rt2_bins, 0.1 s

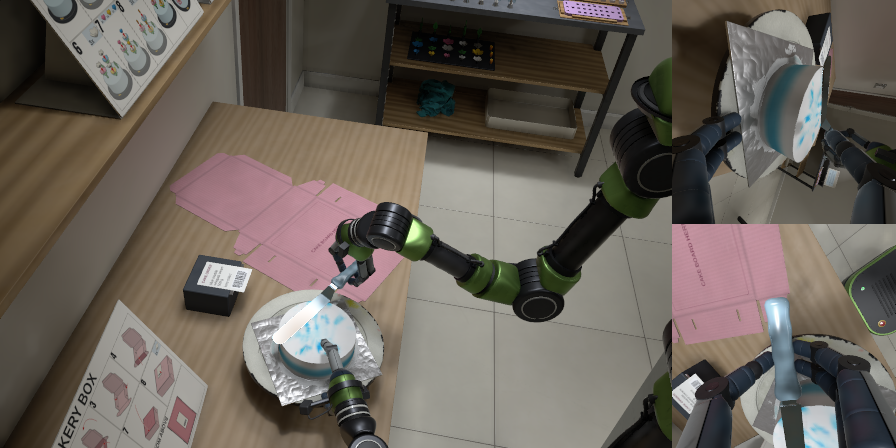R 572 -248 172, 6 -13 -99, -86 50 -12, 17, tips 0 -18 145, 12 17 146, -12 17 146. L 571 1 147, 37 -76 -53, 23 -48 85, 93, tips 0 56 145, 12 -54 147, -12 -54 147. Base. Camera 487 739 1221, 9 -73 -68, -98 -17 5

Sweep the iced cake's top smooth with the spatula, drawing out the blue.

0 132 125 128 128 128 128 250 128 128 128 128 128 128 128 128 128 128 128 128 128 128 128 47 128 128 128 128 128 128 128 128 128 128 128 128
